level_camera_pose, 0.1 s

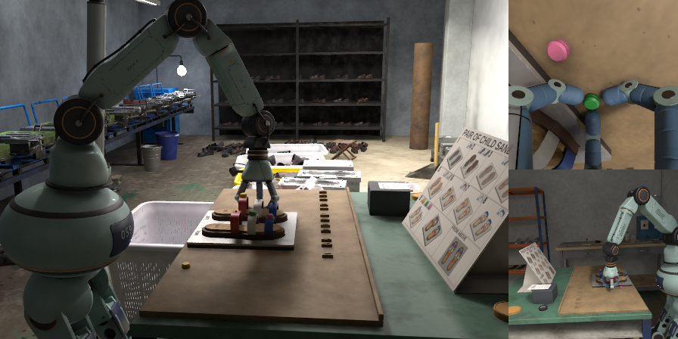R 4 425 1409, -2 99 -17, 91 8 40, 24, tips 0 -20 133, 17 10 132, -17 10 133. Base. Camera 1299, 0 21 98, 100 1 0
R501606602498599483591508540024t500500500i500500500m500500500 B500500500

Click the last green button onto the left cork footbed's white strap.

R501606602498599483591508540015t500505500i496498501m504498500
